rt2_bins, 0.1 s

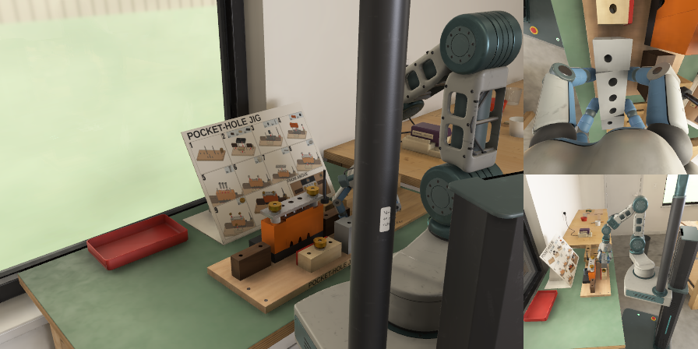R 398 -87 55, 10 4 -99, 92 -39 8, 66, tips 0 -41 157, 43 0 158, 0 44 157, -40 0 157. Base. Camera -545 454 609, 89 -27 -37, -31 -95 -4

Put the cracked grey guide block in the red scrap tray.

0 128 128 128 128 128 128 178 128 129 128 127 128 128 128 128 128 129 128 127 128 128 128
